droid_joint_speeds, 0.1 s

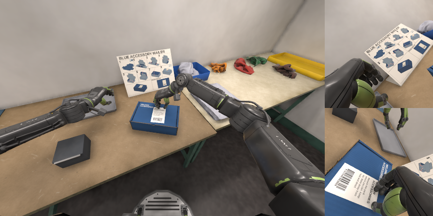R joints 72 17 -71 64 92 -62 -39, 575 8 101, 1 3 -100, 22 97 3, 20, tips 11 27 125, 21 62 126, 4 62 125, -12 63 122, -27 66 109. L joints 63 71 -78 110 3 -30 81, 580 296 166, 58 -10 -81, -80 14 -59, 28, tips 15 -25 124, 21 -68 125, 3 -68 125, -12 -69 121, -27 -71 109. Torso joints 414. Base. Head 0 46. Camera 104 2 584, 69 0 -72, 0 -100 0

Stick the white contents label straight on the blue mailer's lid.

[0.00, 0.08, -0.14, 0.24, 0.07, 0.05, 0.02, 0.81, 0.005, 0.010, 0.000, 0.000, 0.000, 0.000, 0.000, 0.000, 0.000, 0.000, 0.000, 0.000, 0.000, 0.000, 0.000, 0.00, 0.00, 0.00, 0.00, 0.00, 0.00, 0.00, 0.71, 0.000, 0.000, 0.000, 0.000, 0.000, 0.000, 0.000, 0.000, 0.000, 0.000, 0.000, 0.000, 0.000, 0.000, 0.000, 0.000, 0.000, 0.000, 0.00, 0.00, 0.00]
